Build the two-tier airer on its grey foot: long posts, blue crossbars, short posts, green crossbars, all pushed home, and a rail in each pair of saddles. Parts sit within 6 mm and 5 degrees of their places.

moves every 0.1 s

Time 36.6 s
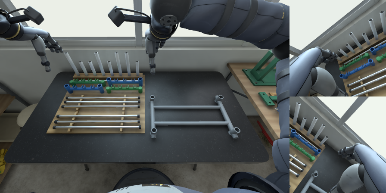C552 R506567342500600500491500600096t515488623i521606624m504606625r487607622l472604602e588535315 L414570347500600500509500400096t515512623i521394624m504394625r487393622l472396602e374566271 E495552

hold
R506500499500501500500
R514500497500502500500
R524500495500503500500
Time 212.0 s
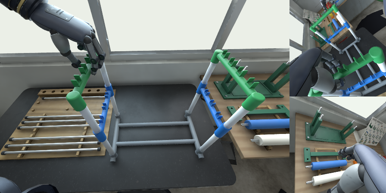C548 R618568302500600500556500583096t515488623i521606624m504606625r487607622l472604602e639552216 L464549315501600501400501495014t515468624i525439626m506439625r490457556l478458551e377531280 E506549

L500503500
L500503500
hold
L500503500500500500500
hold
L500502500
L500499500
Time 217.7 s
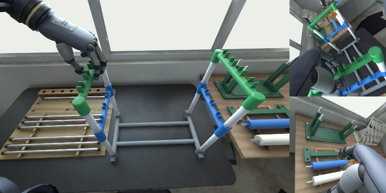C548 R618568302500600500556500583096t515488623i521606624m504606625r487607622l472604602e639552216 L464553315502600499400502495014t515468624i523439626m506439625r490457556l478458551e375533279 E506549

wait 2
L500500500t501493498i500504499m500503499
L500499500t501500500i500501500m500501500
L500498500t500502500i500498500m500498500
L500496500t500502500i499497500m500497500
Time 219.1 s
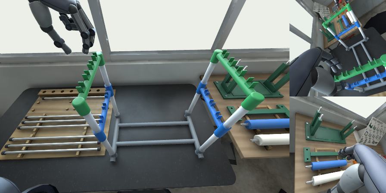C548 R618568302500600500556500583096t515488623i521606624m504606625r487607622l472604602e639552217 L457537321502600499402502478026t515474624i524432626m506433625r490460564l479461558e377527279 E506549

L460518537500481500500r500500502l500500502
L461531535500480500500l500500501
L463539530501481501500
L464542524501481501500
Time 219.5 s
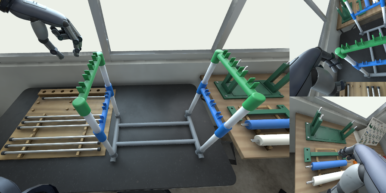C548 R618568302500600500556500583096t515488623i521606624m504606625r487607622l472604602e639552216 L440551336502600500413501451026t515474625i524432626m506433625r490460566l478461560e372536273 E506549

L465545519500481501500
L465547515500481501500
L465549511501481501500
L466550508501481500500
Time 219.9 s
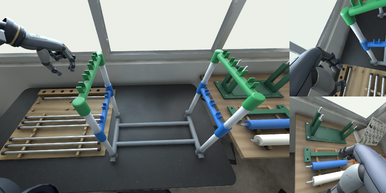C548 R618568302500600500556500583096t515488623i521606624m504606625r487607622l472604602e639552216 L425572342501600500431501428026t515474625i524432626m506433625r490460566l478461560e367546263 E506549

L467550504500481500500
L468550501500481501500
L469551500501481501500
L469552498500481501500
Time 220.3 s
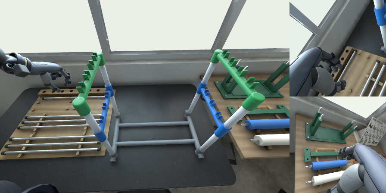C548 R618568302500600500556500583096t515488623i521606624m504606625r487607622l472604602e639552216 L412591342501600500452501412026t515474625i524432626m506433625r490460566l478461560e364553251 E506549

L469552497500481500500e499510479
L470552497500481500500e499509483
Re500501501 L471552498500481501500e499506489
L473549498500482501500
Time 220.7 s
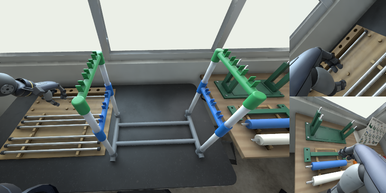C548 R618567302500600500556500583096t515488623i521606624m504606625r487607622l472604602e639552217 L397616341500600500482500402026t515474625i524432626m506433625r490460566l478461560e363556244 E506549

L477545498500484500500
L481540498500486500500
L487533498500489501500
L493527499501492501500
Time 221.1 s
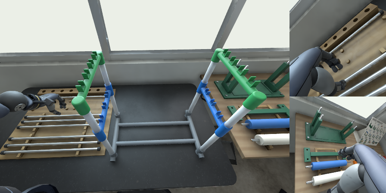C548 R618567302500600500556500583096t515488623i521606624m504606625r487607622l472604602e639552217 L390633340500600500501500400026t515474625i524432626m506433625r490460566l478461560e363556245 E506549

L497521500501495500500
L499515500500498500500
L500508500
hold
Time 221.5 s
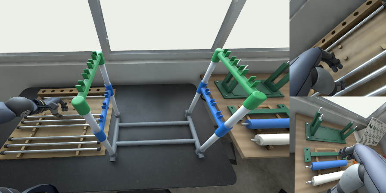C548 R618567302500600500556500583096t515488623i521606624m504606625r487607622l472604602e639552217 L390638340500600500505500400026t515474625i524432626m506433625r490460566l478461560e363556248 E506549

hold
hold
L500504500t500498499i500502499
L501510500t501493499i500505499m500503500r500500499l501500499
L501513500t500498500i500502500m500501500r500500501l501500500
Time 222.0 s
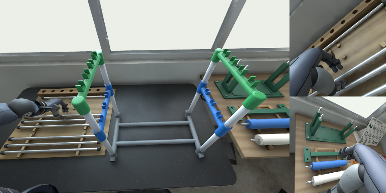C548 R618567302500600500556500583096t515488623i521606624m504606625r487607622l472604602e639552217 L390641340500600500505500400023t515472624i524434625m506433625r490460566l479461559e364556249 E506549

L501512500t500495499i500503499m500502499r500500499l500500499
L500510499t499500500i500501500m500502500r500500501l500500501e501497507
L500507500t500498500m500502500r500500499l500499500
Lt501494498i500503499m500504499r500500498l500499498
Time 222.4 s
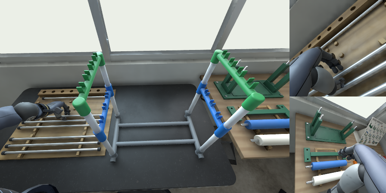C548 R618568302500600500556500583096t515488623i521606624m504606625r487607622l472604602e639552216 L390646340500600500505500400017t515468624i524437625m506436625r490460566l479461559e364556252 E506549

L500502500t501488497i499506499m500506498r500500497l501500497
Lt501489497i499506499r500500497l501500497
Lr500500497l501499498
Lt501492498i499505499m500504499r500500497l500500498
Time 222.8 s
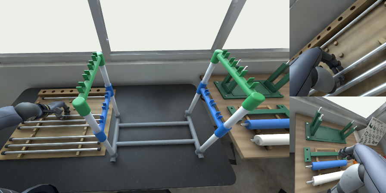C548 R618568302500600500556500583096t515488623i521606624m504606625r487607622l472604602e639552216 L390646340500600500505500400008t516463622i523440625m506439624r490460562l479460556e364556253 E506549

Lt501490497i499506498m500506498r500500497l500500498
L500499500r500500497l500500498
L500496500t501488496i499508498m499507498l500499498
L500492500r500499497l500499498
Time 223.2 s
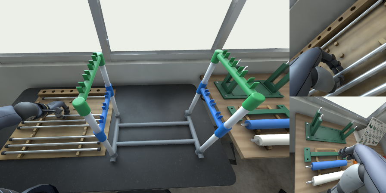C548 R618568302500600500556500583096t515488623i521606624m504606625r487607622l472604602e639552216 L390646340500600500504500400007t516462623i523440625m507440624r490460559l479460553e364556252 E506549

L500486500t501487496l500499498
L501478500t501486495i499508497m500507497
L504468502500500501500
L509459505i499509497m500508497r500499499l500499499
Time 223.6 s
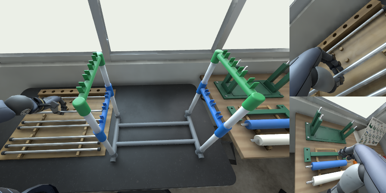C548 R618568302500600500556500583096t515488623i521606624m504606625r487607622l472604602e639552216 L391634341499600500505500400007t515463623i523441625m506441625r490459557l478459552e363555248 E506549

L516452509500500502500
L523448512
L529447516499500502500t501485495r499498499
L531448518499500503500
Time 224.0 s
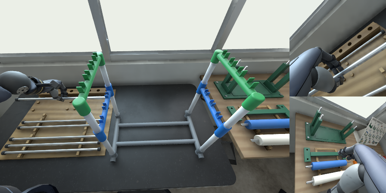C548 R618568302500600500556500583096t515488623i521606624m504606625r487607622l472604602e639552216 L402611347496600500505500400007t515463623i523441625m506441625r490457556l478458551e364554251 E506549

L534450519500500503500
Re500501500 L535452520500500503500e510484538
L537453520e515479543
L538453521500500502500e518477543
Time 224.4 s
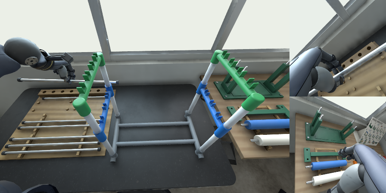C548 R618568302500600500556500583096t515488623i521606624m504606625r487607622l472604602e639553216 L415593354493600500505500400006t515463623i523441625m506441625r490457555l478458551e368548267 E506549

L539454519500500503500e521475541
L540454517500500503500
L542455514500500503500
L543455510
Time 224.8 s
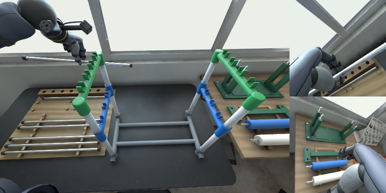C548 R618568302500600500556500583096t515488623i521606624m504606625r487607622l472604602e639553217 L435570362488599499504500400006t515463623i523441625m506441625r490457555l478458551e378536285 E506549

L544456505500500502500
L545457500500500503500e534469525
L547459493500500503500e535468520
L548461487500500502500e536469516
